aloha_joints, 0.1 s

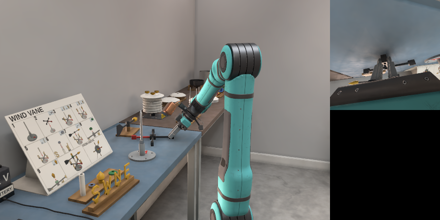R joints 53 -6 128 49 62 -108, 476 -300 818, 58 33 -74, -50 87 0, 14. Camera -247 1070 1340, 47 -85 -24, -88 -48 -1
[0.921, -0.112, 2.239, 0.854, 1.085, -1.886, 0.12]

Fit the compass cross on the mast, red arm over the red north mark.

[0.920, -0.120, 2.232, 0.849, 1.091, -1.869, 0.00]
